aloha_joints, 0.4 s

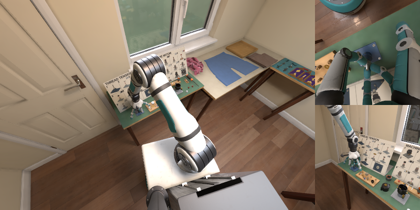R joints -23 51 99 0 29 -6, 552 209 45, 0 0 -100, 88 47 0, 14, tips 0 -15 133, 97 -31 141, 9 11 132, -9 12 132, -98 -32 140. Torso joints 773. Camera 10 171 906, 53 -14 -84, -24 -97 0
[-0.399, 0.896, 1.731, 0.003, 0.512, -0.098, 0.09, 0.000, -0.015, 0.133, 0.097, -0.031, 0.141, 0.009, 0.011, 0.132, -0.009, 0.012, 0.132, -0.098, -0.032, 0.140, 0.773]

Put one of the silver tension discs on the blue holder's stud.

[-0.395, 0.895, 1.730, 0.005, 0.515, -0.104, 0.00, 0.000, -0.013, 0.132, 0.097, -0.031, 0.141, 0.008, 0.009, 0.131, -0.007, 0.009, 0.131, -0.098, -0.032, 0.140, 0.772]
